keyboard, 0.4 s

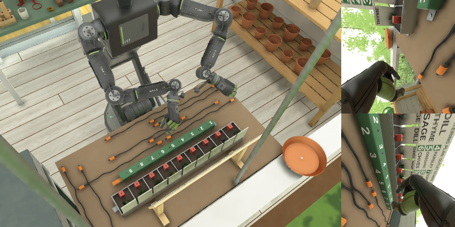R 4 1297 719, -61 63 -48, 62 -1 -79, 14, tips 15 26 124, 15 67 125, 6 44 74, -10 40 66, -22 39 60. L 373 1306 973, 63 65 43, -57 0 82, 14, tips 15 -27 125, 15 -67 125, 6 -44 74, -10 -40 66, -21 -39 60. Base. Camera 2206, 2 85 53, 100 -3 0

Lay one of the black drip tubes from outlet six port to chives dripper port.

R> d22 f47 w5 k1 j1 L> d16 f46 w3 i1 l1
